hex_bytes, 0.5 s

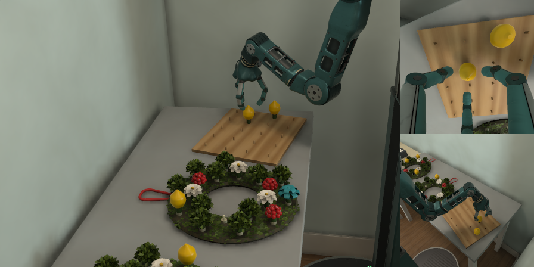R 122 749 1702, 0 100 0, 46 0 -89, 61, tips 0 -39 152, 34 19 152, -34 20 153. Base. Camera 1695, -3 45 89, 100 7 0

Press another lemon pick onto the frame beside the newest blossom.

80281599A800800800961800800800800800800800800800800800800
